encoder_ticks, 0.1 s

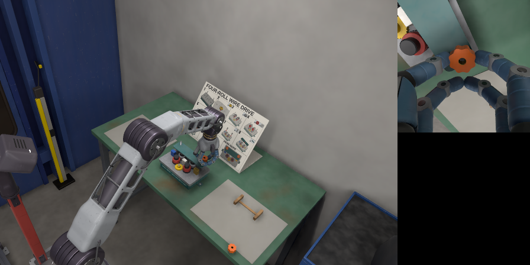R joints -4 39 74 0 67 30, 953 45 116, 0 1 -100, 90 -44 0, 27, tips 18 -22 147, 18 20 147, -18 7 142, -18 -8 142. Torso joints 378. Base. Camera 132 -569 1156, 59 48 -65, 69 -72 9
2005,2494,2890,2053,2808,2384,27,18,-22,147,18,20,147,-18,7,142,-18,-8,142,378,0,0,2048

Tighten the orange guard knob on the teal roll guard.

1999,2482,2912,2052,2795,2726,11,18,-11,144,18,6,142,-18,6,142,-18,-7,142,378,0,0,2048
